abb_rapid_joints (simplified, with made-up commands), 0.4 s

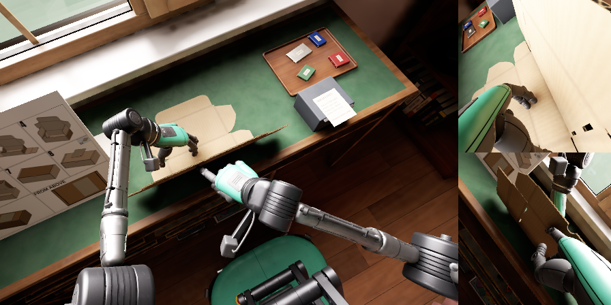R joints 8 12 -41 120 -2 -83 25, 376 6 884, -1 -1 -100, 94 34 -1, 0, tips 32 83 87, 25 143 97, 5 40 64, -10 37 59, -21 38 54. L joints 58 6 -44 33 62 -76 -73, 557 90 808, -8 22 -97, -6 97 22, 79, tips 15 0 125, 24 -94 125, 6 -93 125, -10 -40 66, -21 -39 60. Torso joints 327. Base. Camera 256 43 1476, 34 -12 -93, -45 -89 -5
T_ROB_R: MoveAbsJ [8.2,12.0,-41.2,120.2,-2.1,-83.2,24.5], v10, fine, tool0;
T_ROB_R: g_MoveTo 0.0;
T_ROB_R: Set_thumb [31.5,83.5,87.3];
T_ROB_R: Set_index [25.3,143.1,97.3];
T_ROB_R: Set_middle [5.3,40.4,64.3];
T_ROB_R: Set_ring [-9.5,37.2,59.3];
T_ROB_R: Set_little [-21.1,37.7,54.1];
T_ROB_L: MoveAbsJ [57.6,5.6,-43.5,33.4,62.3,-75.8,-72.6], v10, fine, tool0;
T_ROB_L: g_MoveTo 78.7;
T_ROB_L: Set_thumb [15.1,0.1,124.7];
T_ROB_L: Set_index [23.9,-94.5,125.1];
T_ROB_L: Set_middle [5.7,-92.8,125.4];
T_ROB_L: Set_ring [-9.7,-40.4,66.3];
T_ROB_L: Set_little [-21.4,-39.4,59.5];
Set_torso [327.1];
Set_base [0.0,0.0,0.0];

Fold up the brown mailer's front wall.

T_ROB_R: MoveAbsJ [21.2,11.4,-41.2,112.0,8.2,-89.2,26.1], v150, fine, tool0;
T_ROB_R: Set_index [29.1,146.9,92.2];
T_ROB_R: Set_middle [5.3,39.7,64.0];
T_ROB_R: Set_ring [-9.6,37.3,59.0];
T_ROB_R: Set_little [-20.8,37.6,54.2];
T_ROB_L: MoveAbsJ [58.5,3.8,-44.6,29.5,61.1,-74.7,-72.9], v40, fine, tool0;
T_ROB_L: g_MoveTo 87.9;
T_ROB_L: Set_thumb [15.2,0.1,124.7];
T_ROB_L: Set_index [23.9,-93.1,125.7];
T_ROB_L: Set_middle [3.2,-111.0,125.0];
T_ROB_L: Set_ring [-9.7,-40.7,65.6];
T_ROB_L: Set_little [-21.2,-39.5,59.5];
Set_torso [326.2];
Set_base [-0.1,0.0,0.0];
